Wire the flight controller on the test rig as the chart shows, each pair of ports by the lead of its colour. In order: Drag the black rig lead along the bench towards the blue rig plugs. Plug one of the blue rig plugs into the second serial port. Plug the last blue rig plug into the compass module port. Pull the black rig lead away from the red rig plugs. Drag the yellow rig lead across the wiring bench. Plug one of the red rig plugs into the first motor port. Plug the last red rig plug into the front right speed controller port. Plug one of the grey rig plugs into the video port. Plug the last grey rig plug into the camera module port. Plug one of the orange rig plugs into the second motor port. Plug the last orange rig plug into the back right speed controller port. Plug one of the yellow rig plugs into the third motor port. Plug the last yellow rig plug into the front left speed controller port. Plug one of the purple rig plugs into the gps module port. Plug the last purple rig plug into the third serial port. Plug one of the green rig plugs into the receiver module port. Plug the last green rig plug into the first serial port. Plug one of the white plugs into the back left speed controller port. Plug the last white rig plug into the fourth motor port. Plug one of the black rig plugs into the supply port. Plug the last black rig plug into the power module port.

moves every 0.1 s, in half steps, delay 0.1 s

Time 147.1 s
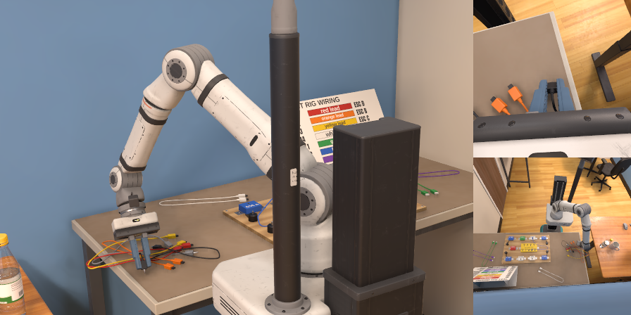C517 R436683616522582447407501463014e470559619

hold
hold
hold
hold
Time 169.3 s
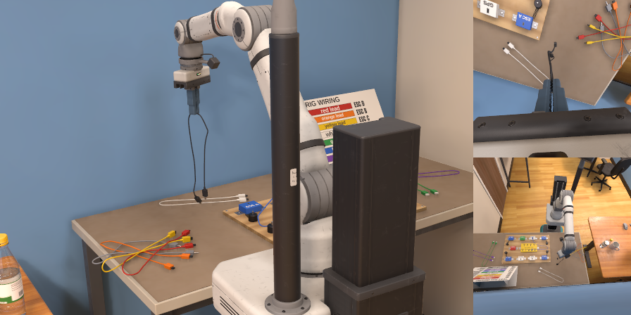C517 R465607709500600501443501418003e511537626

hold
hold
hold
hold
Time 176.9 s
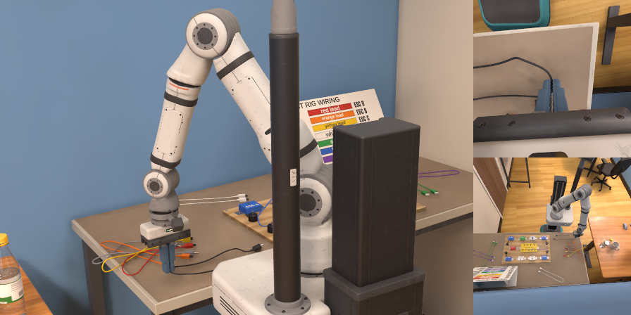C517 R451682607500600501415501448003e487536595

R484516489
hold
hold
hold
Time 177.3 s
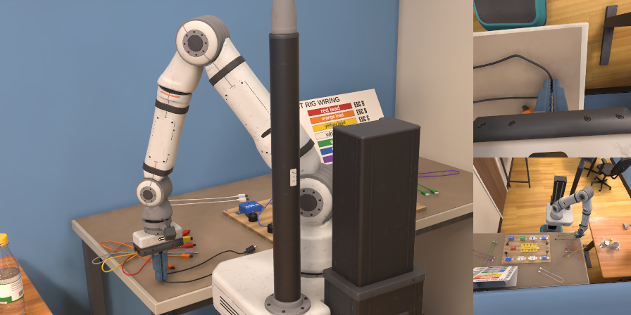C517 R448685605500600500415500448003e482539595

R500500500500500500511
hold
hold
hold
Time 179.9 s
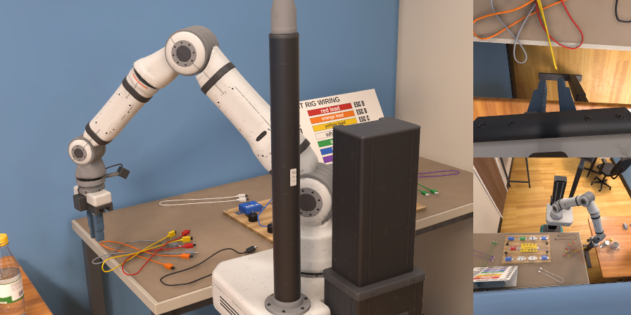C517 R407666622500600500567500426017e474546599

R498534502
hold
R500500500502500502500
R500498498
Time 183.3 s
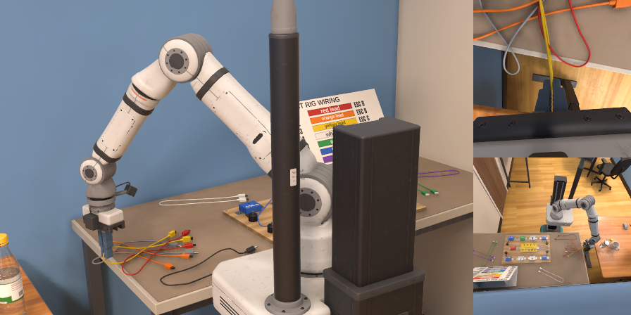C517 R412676624500600499573500432003e473548602

R522420526
R522422526
R524428528
R526434529
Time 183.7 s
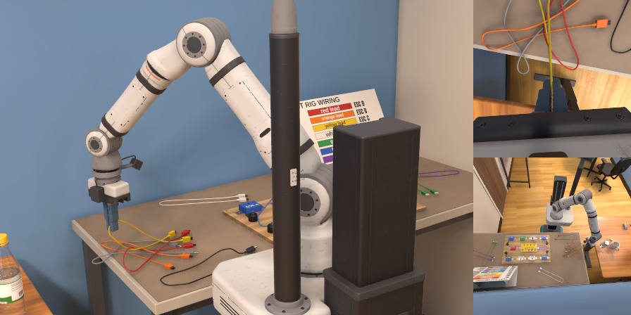C517 R417660629500600499573500432003e483540601

R526436529
R525434530
R527432531502500500500
R529430533
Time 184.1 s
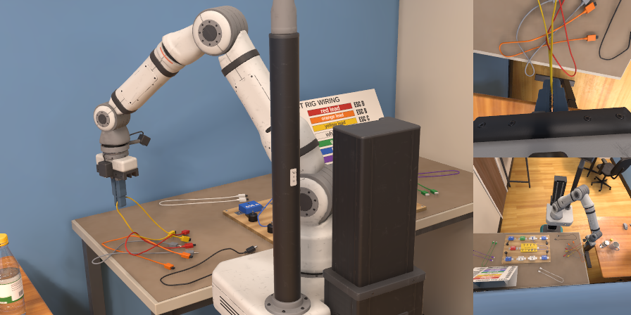C517 R422646635500600499574500432003e492535601

R531428533
R531428535
R531428533
R529428533
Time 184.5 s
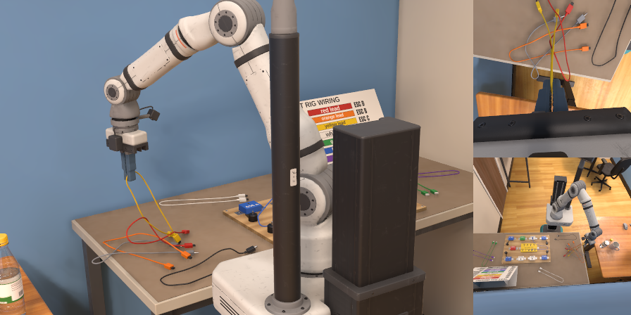C517 R428631642499600500574500432003e501530599

R529428533
R527428533
R527428533
R527428533
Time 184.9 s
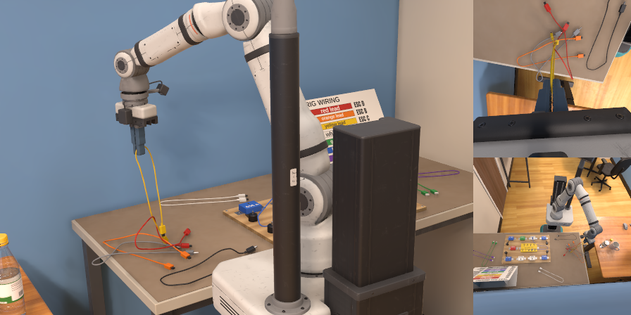C517 R434616649499600500574500432003e508527599

R527428533500502498500
R525426532
R521424530
R522424528
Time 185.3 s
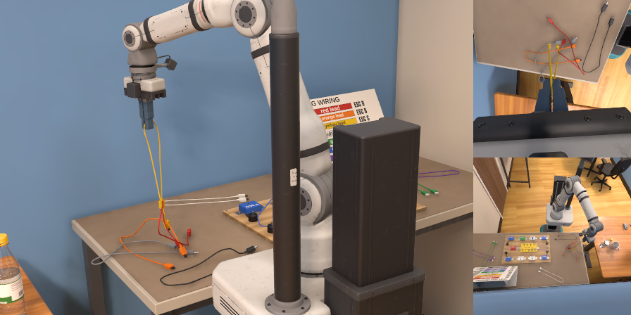C517 R439601656500600500573500432003e512526598

R518430525
R513442520
R510456516
R507470509
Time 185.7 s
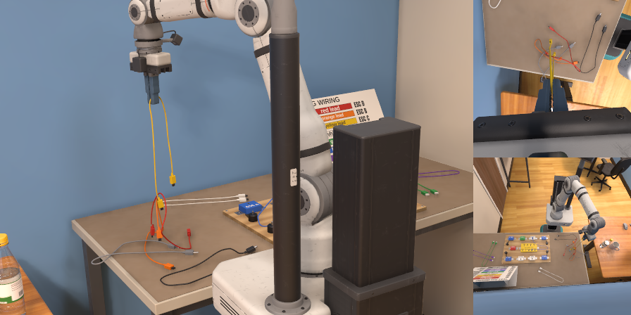C517 R443586661500600500573500432003e513526599

R503484505
R502494502
hold
hold
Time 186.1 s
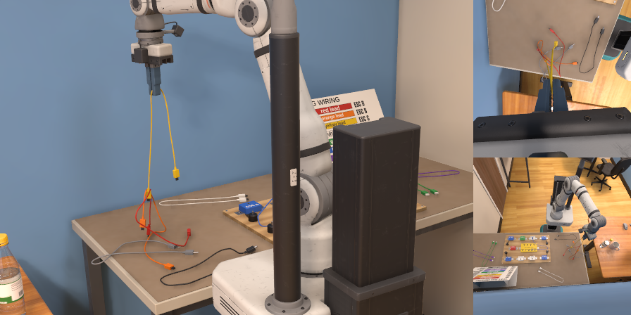C517 R444582663500600500573500432003e514526600

hold
hold
hold
hold
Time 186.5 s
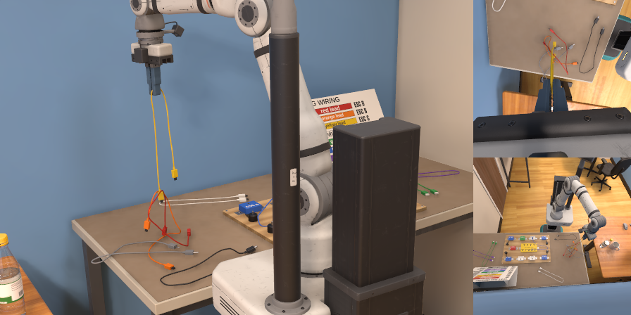C517 R444582663500600500573500432003e513526600

hold
hold
hold
hold
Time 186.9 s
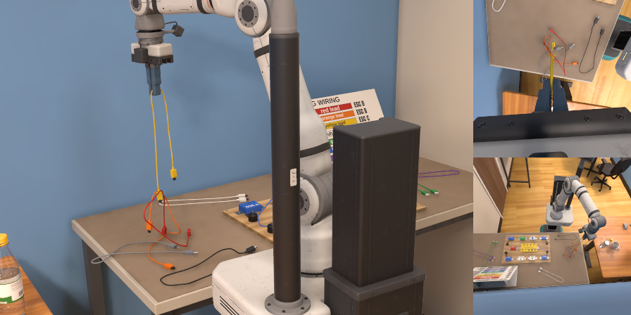C517 R444582663500600500573500432003e513526600

hold
hold
hold
hold
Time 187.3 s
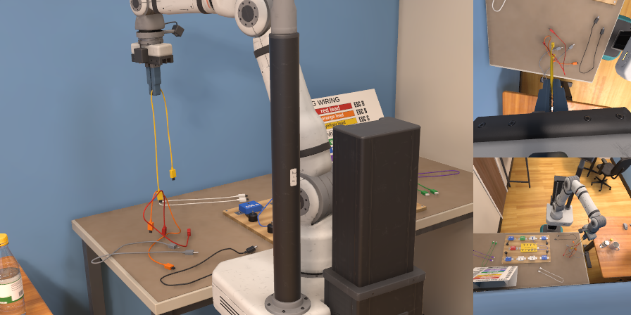C517 R444582663500600500573500432003e513526600

hold
hold
hold
hold
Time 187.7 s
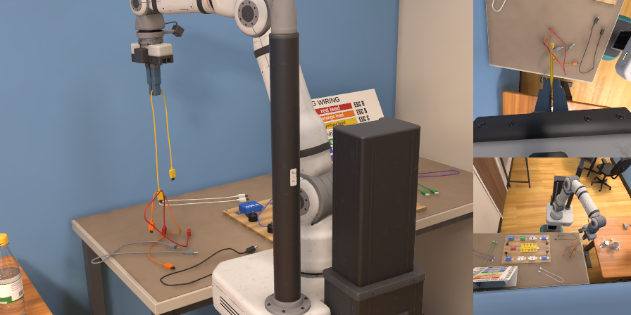C517 R444582663500600500573500432003e513526600

hold
hold
R487476506
R474460512
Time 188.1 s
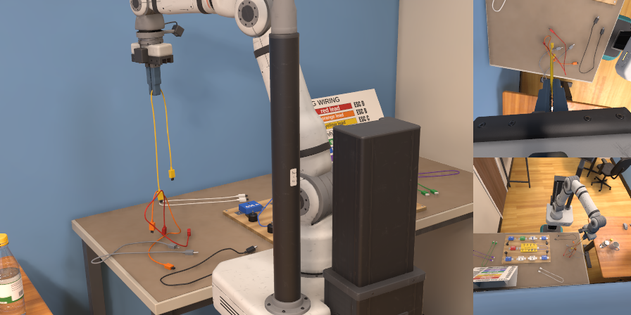C517 R444582663500600500573500432003e513526600

R461494518
R456536521
R455512525
R457468529
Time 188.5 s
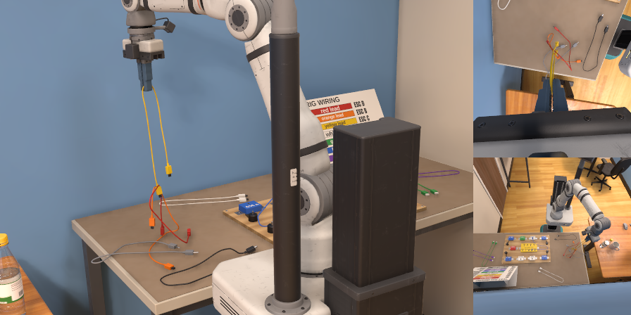C517 R437582666500600500573500432003e507529604

R464492533
R470540536
R473520540
R479470543
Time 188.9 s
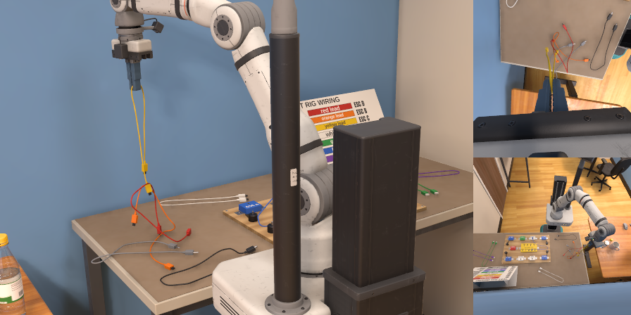C517 R429582673500600500573500432003e499535611

R487486542
R496532540
R499540530
R503516521
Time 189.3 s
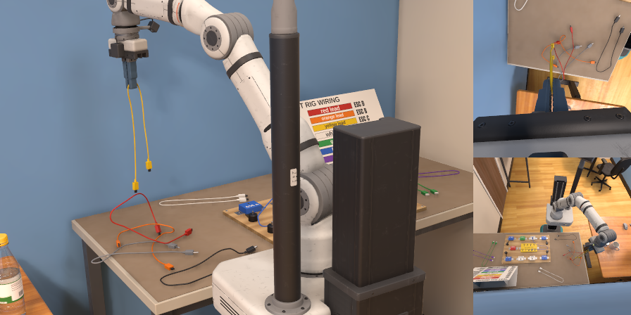C517 R426583682500600500573500432003e493541619

hold
hold
hold
hold
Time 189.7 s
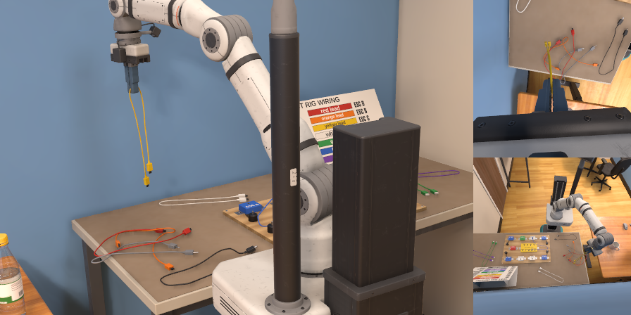C517 R426585684500600500573500432003e493542620

hold
hold
hold
hold
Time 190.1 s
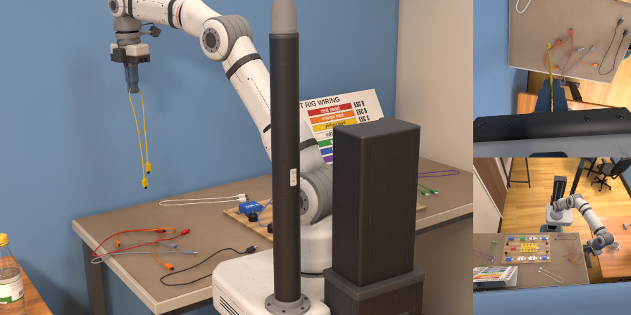C517 R426585684500600500573500432003e493542620

hold
hold
hold
hold
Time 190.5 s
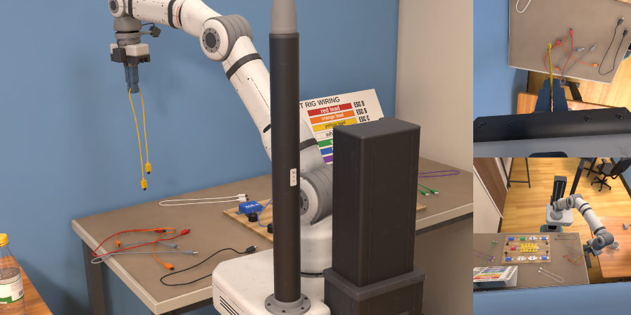C517 R426585684500600500573500432003e493541620

hold
hold
hold
hold
